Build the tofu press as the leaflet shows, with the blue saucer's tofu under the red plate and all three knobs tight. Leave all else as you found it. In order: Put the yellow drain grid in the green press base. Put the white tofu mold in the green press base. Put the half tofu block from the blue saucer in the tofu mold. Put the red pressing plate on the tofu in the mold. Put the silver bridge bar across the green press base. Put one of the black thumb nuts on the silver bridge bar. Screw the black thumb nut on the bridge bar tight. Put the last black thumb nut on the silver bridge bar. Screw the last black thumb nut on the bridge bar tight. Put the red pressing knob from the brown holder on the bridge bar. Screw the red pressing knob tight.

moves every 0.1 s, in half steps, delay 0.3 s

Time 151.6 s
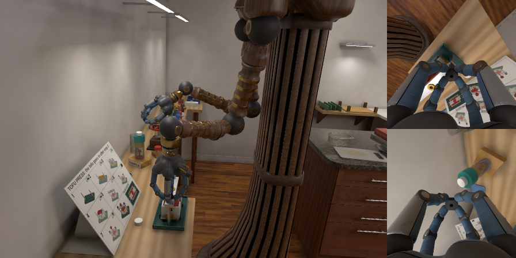C518 R437614628423562486539528412028t500477678i523500678m500525678r476500678e591599650 L481648487500600500494500400029t500524678i524500678m500475678r475500678e550595563

L502506500
L502512500
L504510500
L504506500500504500500
L502502500500526500500
L504500500498550500500
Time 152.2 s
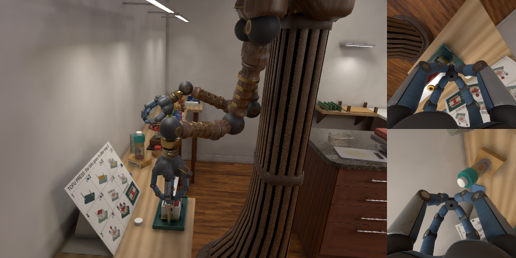C518 R437614628423562486539528412028t500477678i523500678m500525678r476500678e591599650 L481649487500600500494500400029t500524678i524500678m500475678r475500678e550595563

R504498500 L504498498498562500500
L504498498500560500500
L504498500502538500500
L504498500500514500500
hold
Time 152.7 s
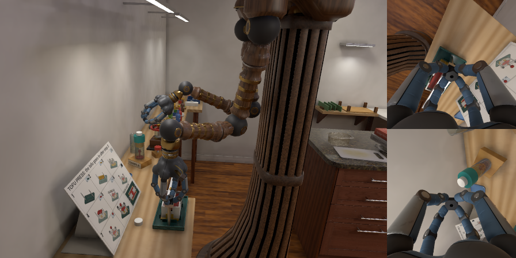C518 R437614628423562486539528412028t500477678i523500678m500525678r476500678e591599650 L481650487500600500458500409029t500524678i523500677m499475678r474501678e555597559

hold
L502494500t500495498i495501498m502508497r508499497
L502490502t500498499i498500499m501503499r503500499e503504486
Lt500501500i501500500m500499500r499500500e505504488
L502492502500492500500
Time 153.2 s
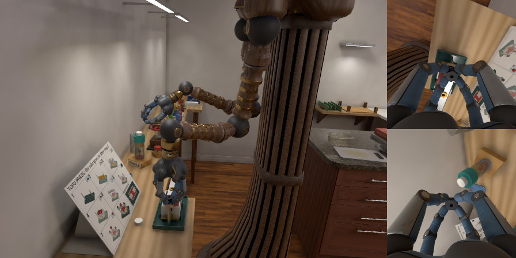C518 R437614628423562486539528412028t500477678i523500678m500525678r476500678e591599650 L481650487500600500448500415029t500524678i524500678m499475679r474501678e555597558

L502494502500454500500t500501499i501500499m500498499r498500499
L502498502500416500500t500502499i502500499m500498499r498500499
L502500502500398500500t500503500i503500500m500497500r497500500
L502500500500394500500t500503501i503500501r499500501
L502498500500394500500t500502501i503500502m500498501r499499501
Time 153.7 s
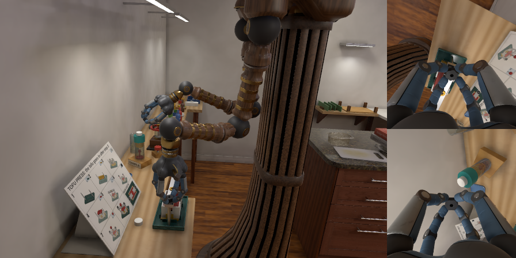C518 R437613628423562486539528412028t500477678i523500678m500525678r476500678e591599650 L481649487500600500469500405033t500526678i525500677m499473678r472501678e553596560

L502498500500394500500t500502500i503500501
L502498502498394500500m501498500
L502498500498394500500t500501500r499500500
L502498500498394500500
L502500500498394498500
